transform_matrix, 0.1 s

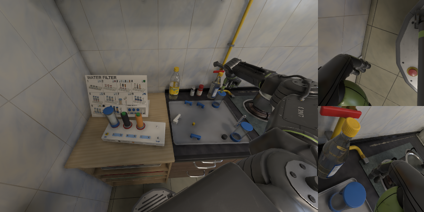R 450 -716 1003, -1 -1 -100, 16 -99 0, 74, tips 15 2 124, 23 92 126, 7 91 125, -10 40 66, -21 39 60. L 28 256 488, -76 -24 -61, -39 -59 71, 96, tips 15 12 123, 21 -106 124, 4 -106 125, -13 -107 122, -28 -104 102. Base. Head -25 45. Camera 95 -37 1445, 64 -30 -71, -42 -91 0
right matrix: 0.988 0.155 -0.015 0.450 0.155 -0.988 -0.006 -0.716 -0.015 0.003 -1.000 1.003; gripper: 0.074; thumb: 0.015 0.002 0.124; index: 0.023 0.092 0.126; middle: 0.007 0.091 0.125; ring: -0.010 0.040 0.066; little: -0.021 0.039 0.060
left matrix: 0.525 -0.386 -0.758 0.028 -0.774 -0.587 -0.238 0.256 -0.354 0.712 -0.607 0.488; gripper: 0.096; thumb: 0.015 0.012 0.123; index: 0.021 -0.106 0.124; middle: 0.004 -0.106 0.125; ring: -0.013 -0.107 0.122; little: -0.028 -0.104 0.102
base: 0.000 0.000 0.000
head: -0.436 0.785

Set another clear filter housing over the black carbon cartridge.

right matrix: 0.991 0.135 -0.008 0.450 0.135 -0.991 -0.007 -0.719 -0.009 0.006 -1.000 0.984; thumb: 0.014 0.002 0.124
left matrix: 0.525 -0.386 -0.758 0.028 -0.774 -0.587 -0.238 0.256 -0.353 0.712 -0.607 0.487
head: -0.434 0.785
